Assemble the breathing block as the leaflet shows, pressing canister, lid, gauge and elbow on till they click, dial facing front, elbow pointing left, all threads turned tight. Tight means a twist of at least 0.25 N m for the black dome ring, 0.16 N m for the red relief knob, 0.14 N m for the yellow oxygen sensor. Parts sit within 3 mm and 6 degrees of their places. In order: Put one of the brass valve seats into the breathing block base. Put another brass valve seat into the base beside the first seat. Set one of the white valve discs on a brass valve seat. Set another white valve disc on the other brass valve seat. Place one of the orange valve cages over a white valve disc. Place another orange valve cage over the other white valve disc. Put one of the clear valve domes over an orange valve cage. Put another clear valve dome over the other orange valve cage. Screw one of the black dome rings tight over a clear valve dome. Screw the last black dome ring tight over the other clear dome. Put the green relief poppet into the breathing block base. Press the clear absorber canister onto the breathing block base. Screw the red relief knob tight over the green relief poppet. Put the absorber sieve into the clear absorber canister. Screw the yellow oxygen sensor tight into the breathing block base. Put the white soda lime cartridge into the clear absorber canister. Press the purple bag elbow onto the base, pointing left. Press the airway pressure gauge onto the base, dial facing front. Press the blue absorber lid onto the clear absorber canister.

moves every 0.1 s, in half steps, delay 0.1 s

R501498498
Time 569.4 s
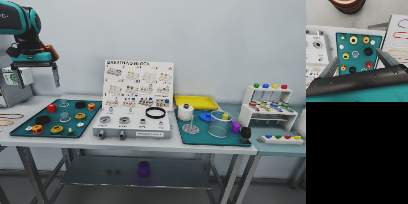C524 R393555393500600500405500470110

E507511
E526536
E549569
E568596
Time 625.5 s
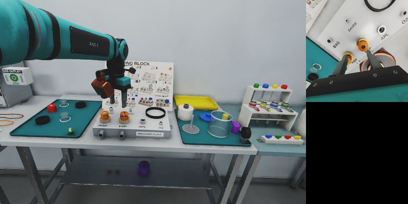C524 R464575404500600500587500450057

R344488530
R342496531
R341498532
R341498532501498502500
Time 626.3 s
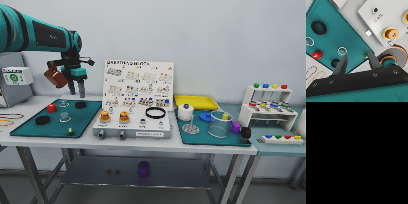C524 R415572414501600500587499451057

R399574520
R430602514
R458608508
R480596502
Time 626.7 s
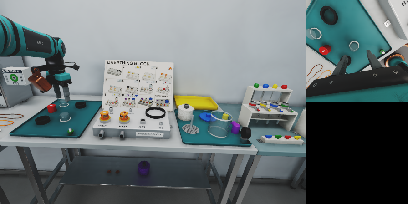C524 R397581418501600500587499451057

R493566499
R499534498
hold
hold
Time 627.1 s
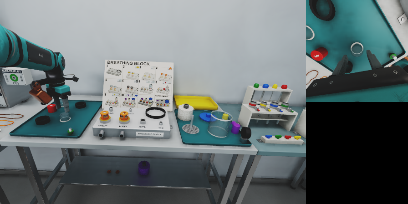C524 R394595419500600500587500451057

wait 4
R502498499
hold
hold
R502518499
R502538499
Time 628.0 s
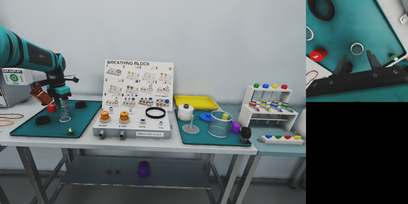C524 R394595419500600500587500451057

R502552499
R501552497
R501536497
hold
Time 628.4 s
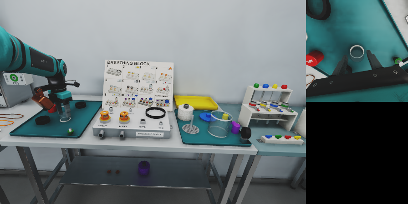C524 R395602419500600500587500451057

hold
hold
hold
R500498500500500500482
hold
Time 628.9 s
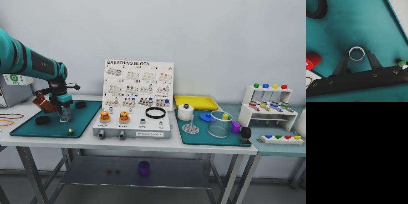C524 R395605419500600500587500451057

hold
hold
R501480497
R501450497
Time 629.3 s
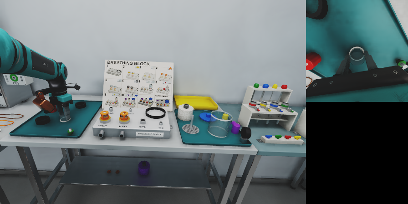C524 R395605419500600500587500451042

R512412493
R530380488
R560374480
R593386470
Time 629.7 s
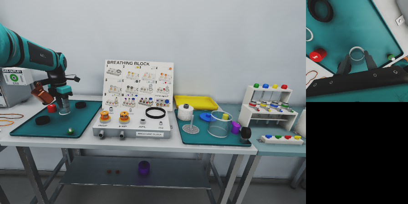C524 R397591418500600500587500451042

R623414461
R642444454
R652468451
R655486449
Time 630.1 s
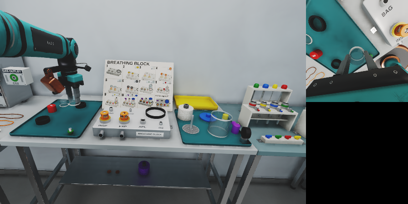C524 R416578412500600500587500451042

R653498450
R647504452
R628510458
R600516466
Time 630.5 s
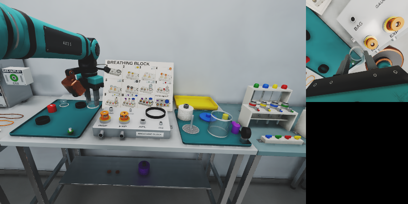C524 R440577405499600500587501451042

R565516477
R534514488
hold
hold
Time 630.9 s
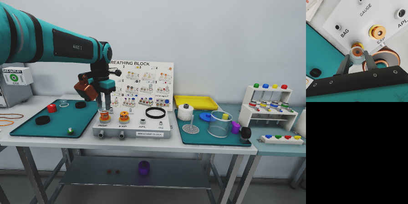C524 R451580401500600500587500451042

R501498497
hold
R499498498
R499508498
R499520498
R499530498
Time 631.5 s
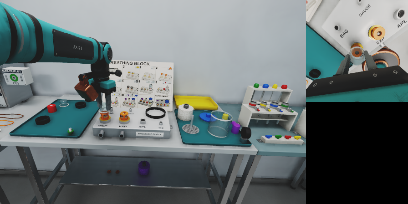C524 R451580401500600500587500451042

R499536498
R501538497
R501536497
R501524497
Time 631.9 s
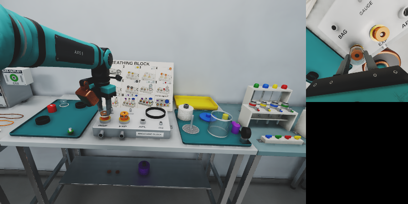C524 R451586401500600500587500451042

R499512498
hold
hold
R499500498500500500515
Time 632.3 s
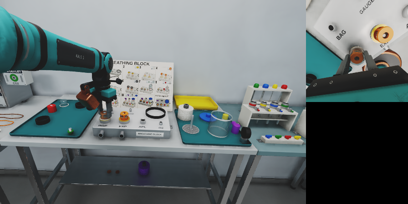C524 R452589401500600500587500451042

hold
hold
hold
R499490498
R499464498
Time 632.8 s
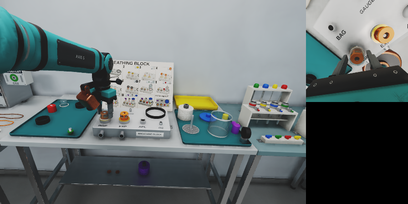C524 R452590401500600500587500451057

R494432501
R476406514
R451400532
R418418558500498500500
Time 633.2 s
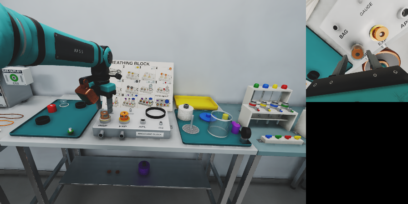C524 R451581402500600500587500451057

R392444577
R374468590
R366486596500498500500
R363494595501496502500
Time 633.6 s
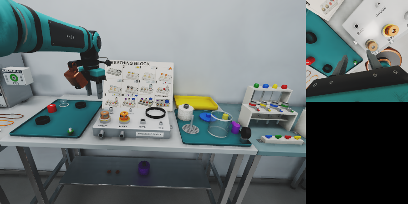C524 R436571413500600500588499452057

R362498597
R361498596501496502500
R362498597
R361500597
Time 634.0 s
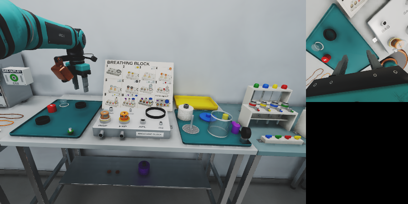C524 R414570429500600500588500453057

R363500595501496502500
R363500597
R368506593
R381532584
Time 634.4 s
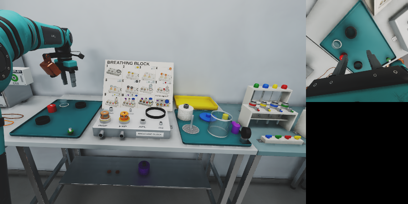C524 R392570445500600499589500455057

R400564569503498501500
R430596547
R456616529
R479608513
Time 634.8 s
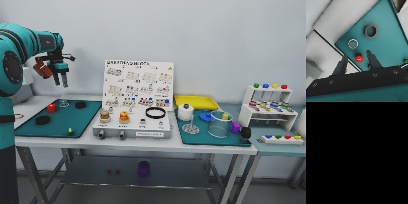C524 R375578457500600500589500455057

R491588504
R498552501
hold
R501506497500500500500
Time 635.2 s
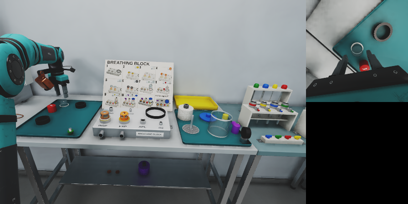C524 R372594459500600500590500456057

hold
R501498497
hold
R502508499
R502526499
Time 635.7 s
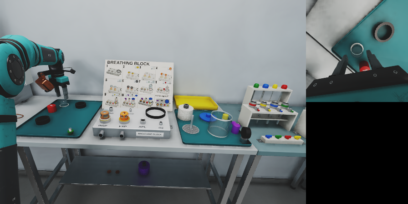C524 R372595459500600500590500456057

R502544499
R501554497
R501546497
hold
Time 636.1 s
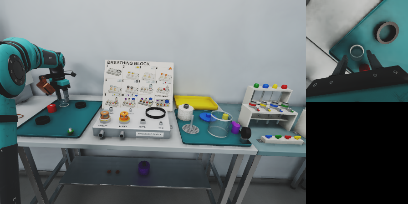C524 R373601459500600500590500456057

hold
hold
hold
R499498498500500500483
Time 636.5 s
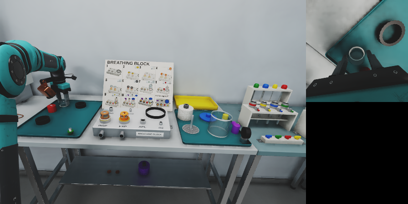C524 R373605459500600500590500456057

hold
hold
hold
R502492499
R502464499500500500497
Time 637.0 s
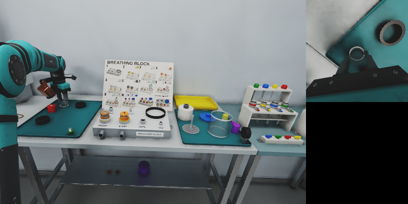C524 R372605459500600500590500456042

R505428497
R519388488
R539366476
R571370458
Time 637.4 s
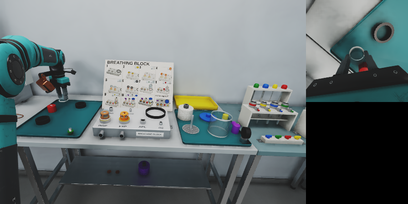C524 R374594458500600500590500456042

R600392441500502500500
R624426427
R639452419
R645474415500502500500
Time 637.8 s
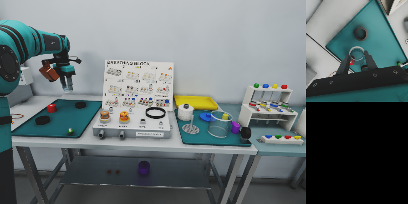C524 R390577449500600500589500455042

R649488413
R649494413499504498500
R648498413
R648498412499504498500
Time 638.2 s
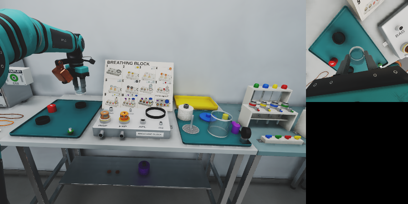C524 R413575436499600500589501454042

R648498413
R648496412
R649498413499502498500
R649498413
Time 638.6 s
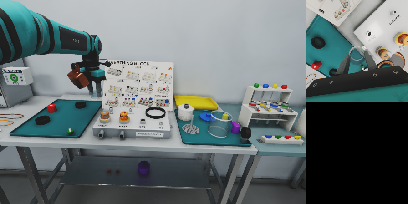C524 R437575422499600500588501453042

R649500413499504498500
R643504415
R632510421
R605520437499502498500
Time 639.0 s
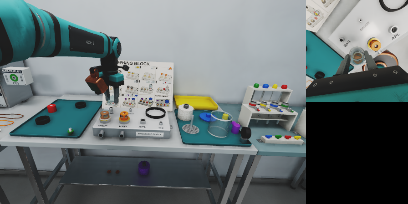C524 R461576409499600500587501451042

R575526454
R543522474
hold
hold
